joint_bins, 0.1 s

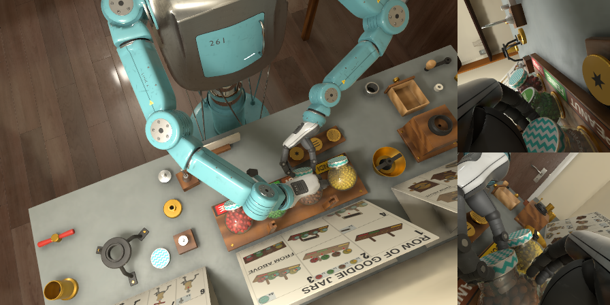R joints 72 6 -65 45 105 -60 -69, 570 44 936, 1 27 -96, 3 96 27, 46, tips 15 17 124, 21 77 125, 4 78 125. L joints 53 44 -81 112 0 -22 -12, 511 58 926, 88 -13 -46, 13 99 -3, 49, tips 15 -14 124, 21 -79 125, 3 -79 125. Torso joints 338. Base. Camera 716 -198 1853, -34 8 -94, 37 93 -6

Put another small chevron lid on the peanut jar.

128 128 128 128 128 128 128 120 128 128 129 128 128 128 128 128 128 127 125 129 129 126 120 128 91 128 128 128 128 128 128 128 128 128 128 128 128 128
